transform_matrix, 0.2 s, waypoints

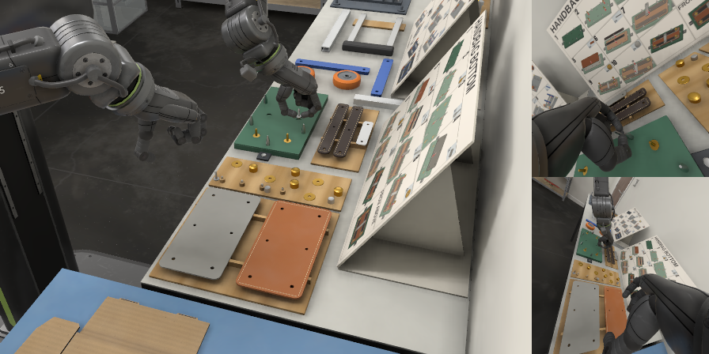R 457 -207 206, 0 1 -100, 57 82 0, 39, tips 12 4 96, 13 75 97, 5 37 62, -8 34 55, -18 33 50. L 526 163 51, 0 0 -100, -96 -28 0, 1, tips 15 -30 90, 16 -49 91, 5 -38 54, -9 -36 48, -18 -35 44. Base. Camera 794 -787 663, -27 75 -61, 95 32 -2
right matrix: -0.818 0.575 0.000 0.457 0.575 0.818 0.005 -0.207 0.003 0.004 -1.000 0.206; gripper: 0.039; thumb: 0.012 0.004 0.096; index: 0.013 0.075 0.097; middle: 0.005 0.037 0.062; ring: -0.008 0.034 0.055; little: -0.018 0.033 0.050
left matrix: 0.276 -0.961 0.001 0.526 -0.961 -0.276 0.001 0.163 -0.001 -0.001 -1.000 0.051; gripper: 0.001; thumb: 0.015 -0.030 0.090; index: 0.016 -0.049 0.091; middle: 0.005 -0.038 0.054; ring: -0.009 -0.036 0.048; little: -0.018 -0.035 0.044
base: 0.000 0.000 0.000

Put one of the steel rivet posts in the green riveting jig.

right middle: 0.005 0.037 0.063; little: -0.018 0.033 0.049
left matrix: 0.222 -0.975 0.000 0.521 -0.975 -0.222 0.001 0.184 -0.001 -0.001 -1.000 0.047; gripper: 0.000; thumb: 0.015 -0.034 0.088; index: 0.016 -0.046 0.090
